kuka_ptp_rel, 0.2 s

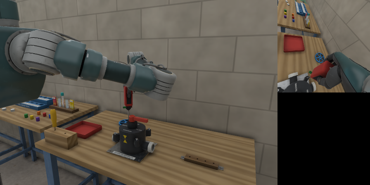R joints 65 43 -63 97 72 -65 3, 582 -76 278, -3 1 -100, 70 71 -1, 36, tips 15 19 124, 21 70 125, 4 71 125, -12 65 121, -28 66 109. Torso joints 841. Base. Camera -266 -640 538, 84 49 -24, 50 -87 -1

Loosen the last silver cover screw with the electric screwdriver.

PTP_REL {A1 2.09, A2 0.08, A3 1.10, A4 0.28, A5 2.01, A6 -2.60, A7 -0.24}
GRIP(21.5)
SET_thumb({thumb_x 2.5, thumb_y 12.0, thumb_z -6.0})
SET_index({index_x 0.3, index_y -5.5, index_z -2.3})
SET_middle({middle_x -0.1, middle_y -3.0, middle_z -1.4})
SET_ring({ring_x 0.3, ring_y -1.7, ring_z -0.3})
